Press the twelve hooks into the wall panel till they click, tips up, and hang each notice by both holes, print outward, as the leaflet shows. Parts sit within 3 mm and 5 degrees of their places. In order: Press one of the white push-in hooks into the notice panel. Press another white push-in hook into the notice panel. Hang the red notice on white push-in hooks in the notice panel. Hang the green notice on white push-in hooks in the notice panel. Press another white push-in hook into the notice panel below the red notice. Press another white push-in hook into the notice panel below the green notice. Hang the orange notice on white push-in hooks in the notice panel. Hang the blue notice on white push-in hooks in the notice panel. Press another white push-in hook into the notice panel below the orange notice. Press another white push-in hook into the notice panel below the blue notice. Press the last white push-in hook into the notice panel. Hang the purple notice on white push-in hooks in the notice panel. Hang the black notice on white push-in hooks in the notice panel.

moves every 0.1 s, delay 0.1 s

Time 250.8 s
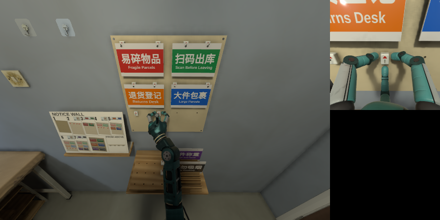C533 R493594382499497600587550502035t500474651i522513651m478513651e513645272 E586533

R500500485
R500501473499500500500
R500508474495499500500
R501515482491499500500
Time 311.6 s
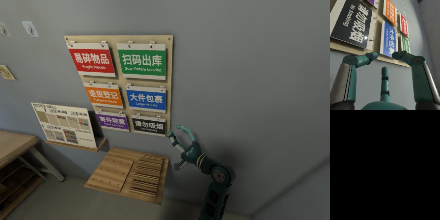C533 R512591346436457564525410465040t500472652i524514652m475514652e533648261 E586533

R488473505497497511500
R488472506496497512500
R492482504497498508500
hold
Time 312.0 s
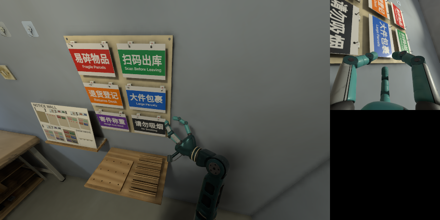C533 R508581348441451564540413470040t500472652i524514652m475514652e533645268 E586533

hold
hold
hold
R500500500
B494500498
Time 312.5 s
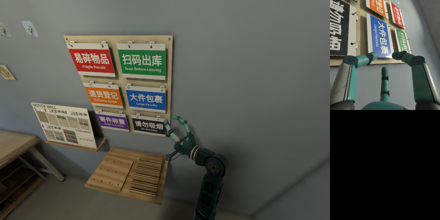C533 R507579348442450564542414471040t500472652i524514652m475514652e532645269 E586533

B484500496
B473500492
B463500488
B454501485
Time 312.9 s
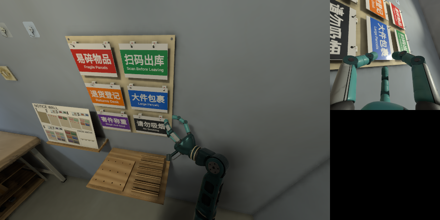C533 R507579348442450564542414471040t500472652i524514652m475514652e531645269 E586533

B446501483
B440501483
B437501483
B435501482
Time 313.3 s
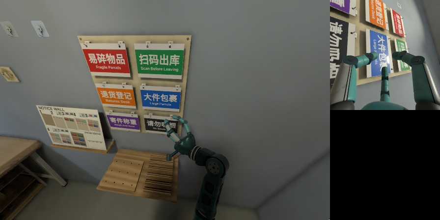C533 R507579348442450564542414471040t500472652i524514652m475514652e532645269 E586533

B434501482
B436501482
B440501483
B446501485
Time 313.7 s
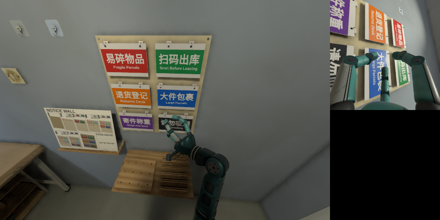C533 R508579348442450564541414471040t500472652i524514652m475514652e533645269 E586533

B453501487
B462501490
B472501493
B483500497
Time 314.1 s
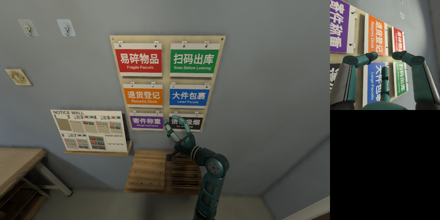C533 R508579348442450564541414471040t500472652i524514652m475514652e532645268 E586533

hold
hold
R502499501 B500500500
R495493503497498502500
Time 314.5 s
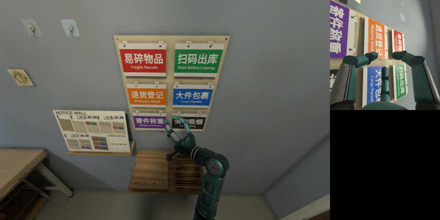C533 R507579348442450564542414471040t500472652i524514652m475514652e533645269 E586533

R487486505493496504500
R482479508489495506500
R482475510487494508500
R481473510487493508500
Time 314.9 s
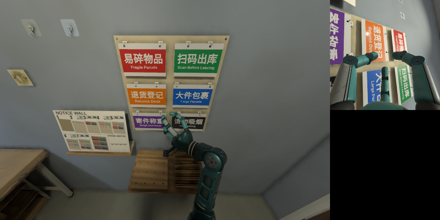C533 R503574351441453566548414482040t500472652i524514652m475514652e533641275 E586533

R479473510487493508500
R478472509486494508500
R478472508486494508500
R478472507486493508500
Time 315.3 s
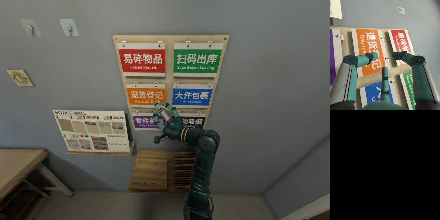C533 R495564355440459569558418501040t500472652i524514652m475514652e531631288 E586533

R479471507486493508500
R479471507486494507500
R478472506485495507500
R478471505485495507500
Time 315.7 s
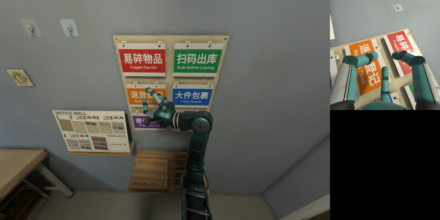C533 R484550358437468571566430527040t500472652i524514652m475514652e528618300 E586533

R478471505486494508500
R479471504486494508500
R479471503485495507500
R478471503485495507500
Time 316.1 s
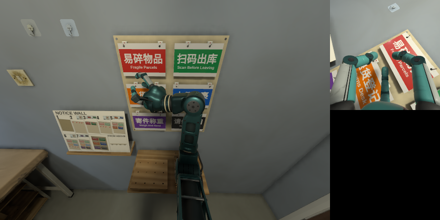C533 R475539360435476572570444545040t500472652i524514652m475514652e523604308 E586533

R478471502485495507500
R479471501486495507500
R479471501486495507500
R479471501485495507500
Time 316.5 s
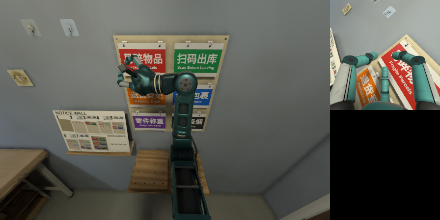C533 R465525361430488571570466563040t500472652i524514652m475514652e517589313 E586533

R480471500485496507500
R481473499486496506500
R482476499488496506500
R486481499490497505500
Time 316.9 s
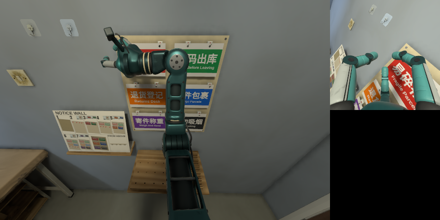C533 R456514362427496568568486572040t500472652i524514652m475514652e511575315 E586533

R491487499493498503500
R496493499497499502500
hold
hold
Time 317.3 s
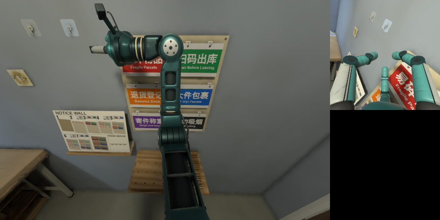C533 R451507361424500565565500576040t500472652i524514652m475514652e508569315 E586533

Rt500501500
Rt500510501i498499502m502499502
Rt500527500i497498506m502499506
R500500500t500546492i493496508m507496508
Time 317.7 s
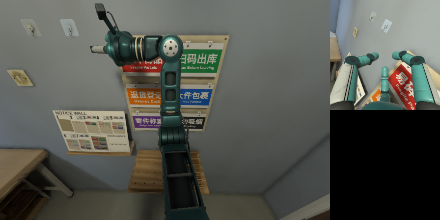C533 R451507361424500565565500576036t500478653i524514654m476514654e508569315 E586533

Rt500550483i496498507m509495506
Rt500535484i493496502
Ri495497500
Rt500504497i495497500m503498500
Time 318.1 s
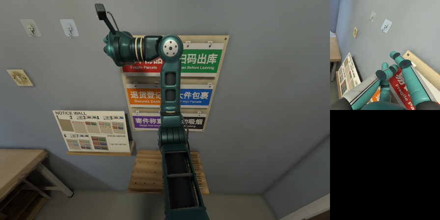C533 R451507361424500565565500576032t500530639i519511662m483510662e508569315 E586533

Rt500497502i495497497m504498497
Rt500483511i494496485m505497485
Rt500479512i496498466m502499466
Rt500475511i506503458m494503458
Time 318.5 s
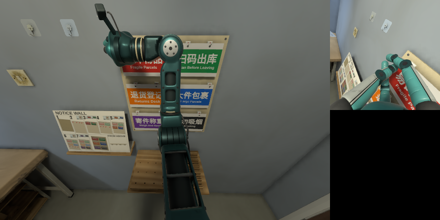C533 R451507361424500565565500576012t500523644i508505652m491505652e508569315 E586533

Ri509505468m491505468
Rt500483509m499501481
Rt500491504i503502496m497502496
Rt500495501i501501497m498501497
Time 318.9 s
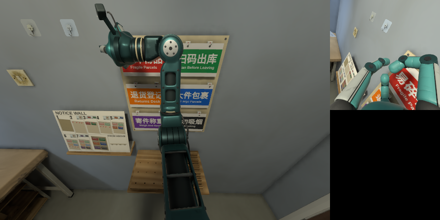C533 R451507361424500565565500576011t500505651i516509615m485509615e508569315 E586533

R500500503t500496501
R500499519
R499498536
R500499538
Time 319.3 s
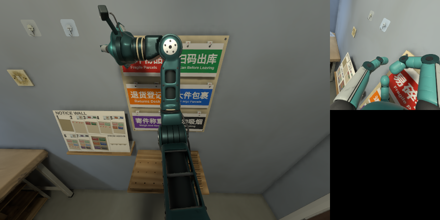C533 R451507367424500565565500576010t500500652i517510612m483510612e508568315 E586533

R501500531
R501500523
R500499517
R500499511
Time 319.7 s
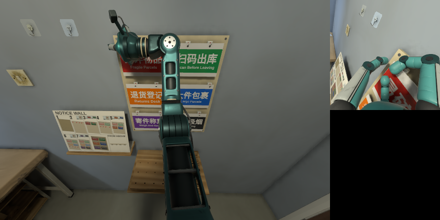C533 R450507379424500565565500576010t500500652i517510612m483510612e509559314 E586533

R501500507
R503500504
R505500501
hold
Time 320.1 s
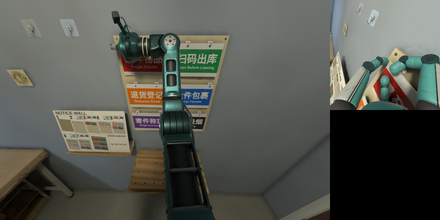C533 R451507382424500565565500576010t500500652i517510612m483510612e510555314 E586533

hold
hold
hold
R498500500
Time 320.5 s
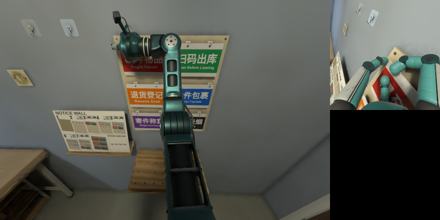C533 R452507382424500565565500576010t500500652i517510612m483510612e510556314 E586533

R496500499
R496499490
R497499480
R499500468
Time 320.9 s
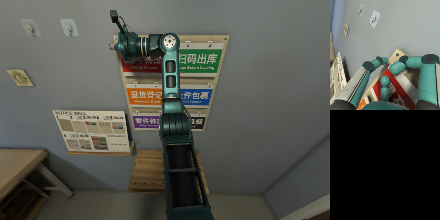C533 R451506379424500565565500576010t500500652i517510612m483510612e509557314 E586533

R499500458
R499500451
R499500452
R499500470
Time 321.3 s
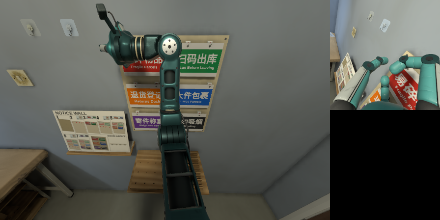C533 R450506361424500566566500576010t500500652i517510612m483510612e508568315 E586533

hold
R500500500
hold
hold
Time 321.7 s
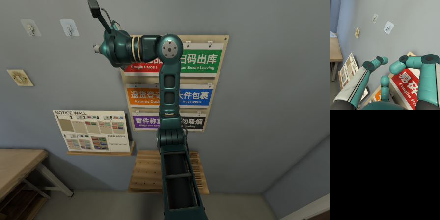C533 R450507356424500565565500576010t500500652i517510612m483510612e507570315 E586533

R500500499
hold
hold
hold
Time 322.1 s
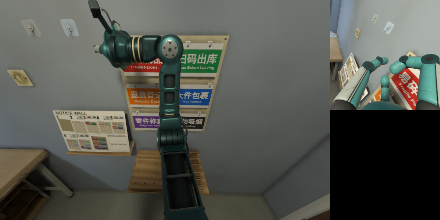C533 R450507356424500565565500576010t500500652i517510612m483510612e507570315 E586533

hold
hold
hold
hold
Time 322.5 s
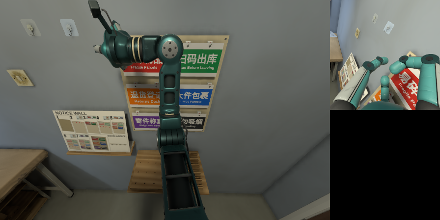C533 R450507356424500565565500576010t500500652i517510612m483510612e507570315 E586533

hold
hold
hold
hold
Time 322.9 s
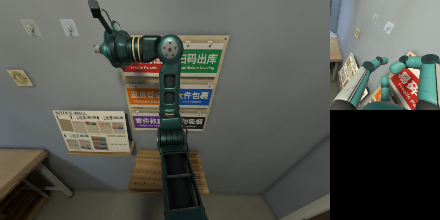C533 R450507356424500565565500576010t500500652i517510612m483510612e507570315 E586533

hold
hold
hold
hold
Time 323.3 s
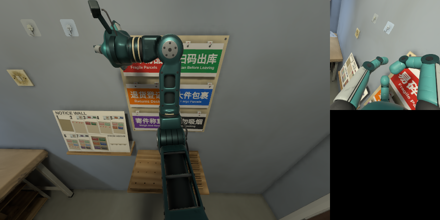C533 R450507356424500565565500576010t500500652i517510612m483510612e507570315 E586533

hold
hold
hold
hold
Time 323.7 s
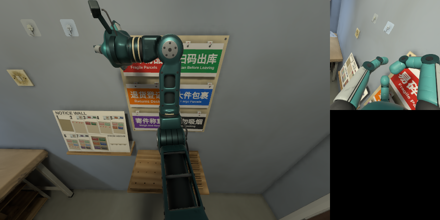C533 R450507356424500565565500576010t500500652i517510612m483510612e507570315 E586533

hold
hold
hold
hold
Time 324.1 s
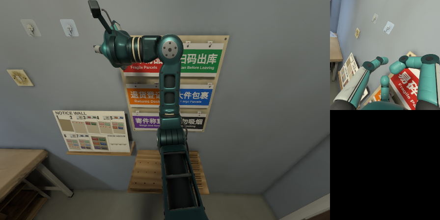C533 R450507356424500565565500576010t500500652i517510612m483510612e507570315 E586533

done
